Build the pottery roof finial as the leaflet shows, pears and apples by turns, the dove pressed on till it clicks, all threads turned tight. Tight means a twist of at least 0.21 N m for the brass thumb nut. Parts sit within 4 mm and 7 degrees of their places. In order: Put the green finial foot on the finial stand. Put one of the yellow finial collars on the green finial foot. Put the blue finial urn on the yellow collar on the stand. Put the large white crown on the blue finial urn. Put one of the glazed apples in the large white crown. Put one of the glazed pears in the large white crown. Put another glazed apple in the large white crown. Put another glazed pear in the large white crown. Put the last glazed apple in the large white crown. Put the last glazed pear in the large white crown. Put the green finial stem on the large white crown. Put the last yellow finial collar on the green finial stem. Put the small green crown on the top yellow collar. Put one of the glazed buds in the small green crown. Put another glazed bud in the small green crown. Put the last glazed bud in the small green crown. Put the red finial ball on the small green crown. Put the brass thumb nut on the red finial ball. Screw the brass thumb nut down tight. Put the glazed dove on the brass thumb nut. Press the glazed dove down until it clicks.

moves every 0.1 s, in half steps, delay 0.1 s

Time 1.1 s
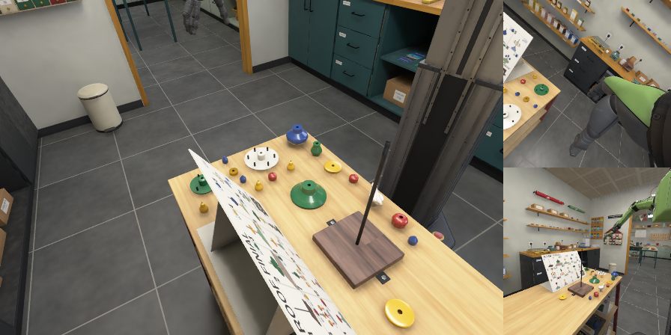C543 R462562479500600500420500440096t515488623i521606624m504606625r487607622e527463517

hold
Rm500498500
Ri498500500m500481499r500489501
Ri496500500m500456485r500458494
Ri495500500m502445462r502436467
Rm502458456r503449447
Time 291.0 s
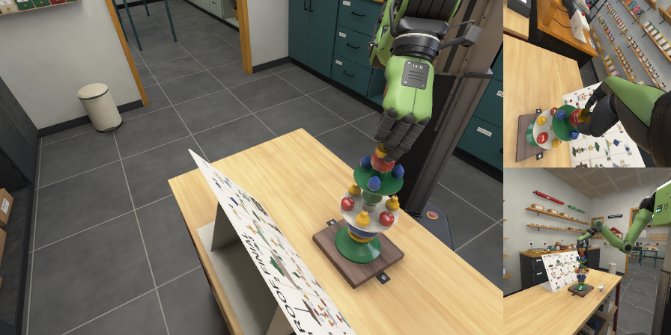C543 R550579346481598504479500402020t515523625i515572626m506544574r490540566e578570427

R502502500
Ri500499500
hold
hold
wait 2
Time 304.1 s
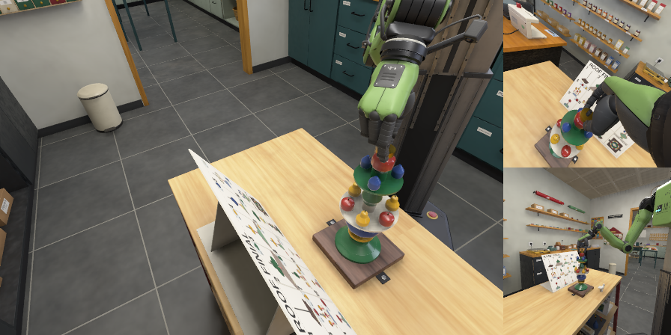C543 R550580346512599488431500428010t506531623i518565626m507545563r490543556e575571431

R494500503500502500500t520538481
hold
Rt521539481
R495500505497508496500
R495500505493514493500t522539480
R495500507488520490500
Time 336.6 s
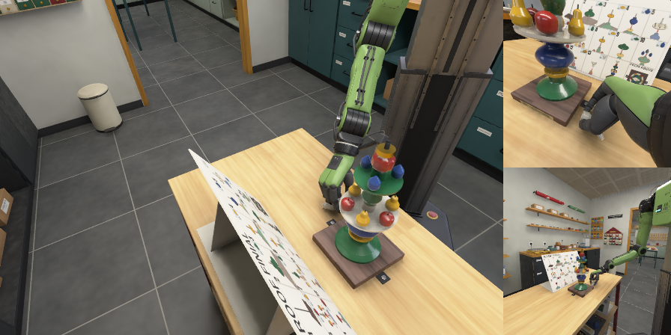C543 R547651374519591464418495443007t514530624i516559625m507544569r490540561e582576467

R502468500500502500500m500500497r500501497
R502480500
hold
R500500500500500500500m500500497r500501499
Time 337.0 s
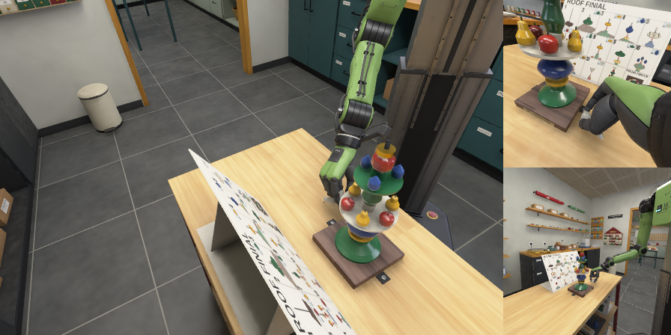C543 R547645374519591464418495443006t515530624i516559625m507544566r490541557e581575470

hold
hold
Rm500501499r500501499
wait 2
R502480500501492506500
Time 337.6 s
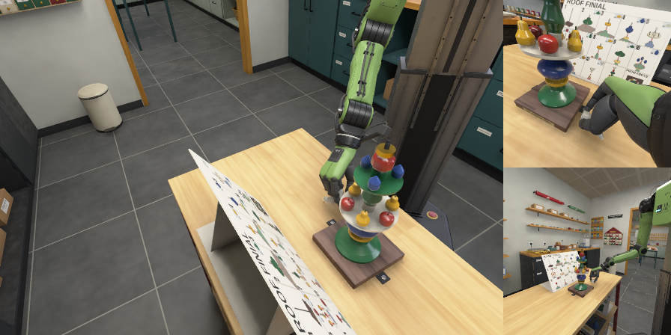C543 R547645374519591464418495443007t515530624i516559625m507545563r490543556e581575470

R504456499502486514500
R506438499503480520500
R508428499504476526500
R510422499504474528500
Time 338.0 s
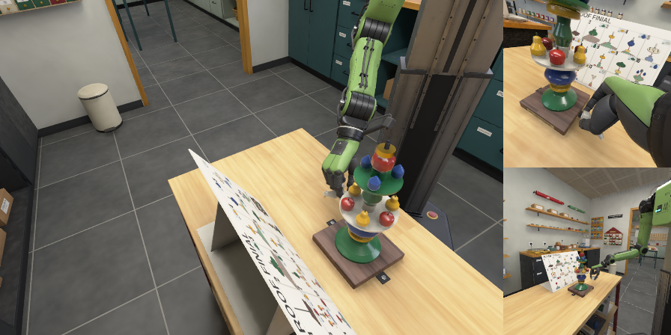C543 R548637374514593467424489436007t515530624i516559625m507545563r490543556e581575474

R512422498504474528500
R514422500504474528500
R516422500504474528500
R518422499504474528500
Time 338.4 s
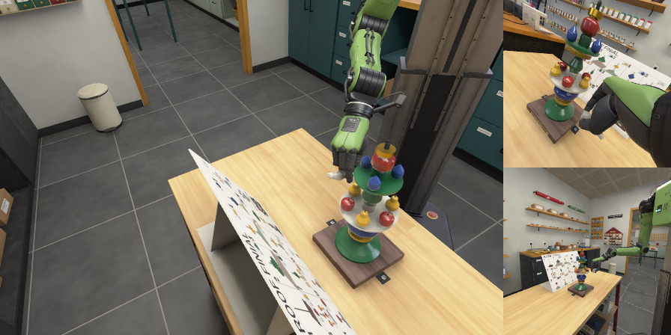C543 R549621374501596471442477422007t515530624i516559625m507545563r490543556e580573479

R518424499504476528500
R518424499502476528500
R518424499502476530500
R516424500502476530500
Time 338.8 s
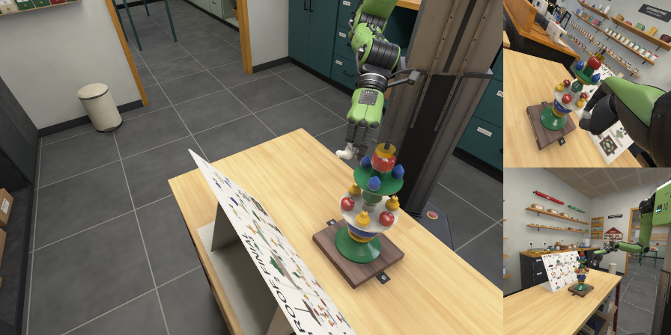C543 R552604374486595472463469413007t515530624i516559625m507545563r490543556e579572481

R516426500502478530500
R516430498502478530500
R516434496502480530500
R515438494502480530500
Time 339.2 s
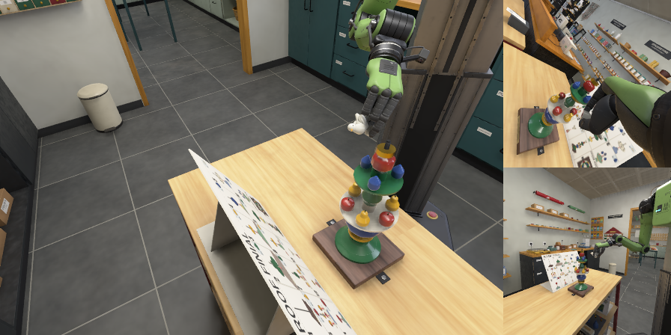C543 R555588374469590470486465408007t515530624i516559625m507545563r490543556e580573481

R513442490503480532500
R508448483503480532500
R505456477501482532500
R502466471501482532500
